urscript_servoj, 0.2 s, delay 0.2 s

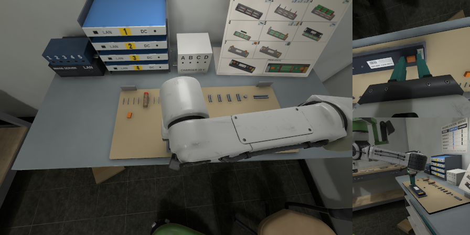R joints 22 76 -102 138 71 -92 97, 614 240 54, 0 0 -100, -35 94 0, 30. Torso joints 434. Base. Head 18 65. Camera 500 214 472, 40 13 -91, 31 -95 0
servoj([0.3807, 1.3235, -1.7878, 2.4081, 1.2445, -1.6095, 1.6884])
rq_move(173)
set_torso([0.434])
set_base([0.000, 0.000, 0.0000])
set_head([0.3168, 1.1341])

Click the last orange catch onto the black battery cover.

servoj([0.2189, 1.3514, -1.6695, 2.2804, 1.3392, -1.6396, 1.7474])
set_base([0.000, 0.000, 0.0003])
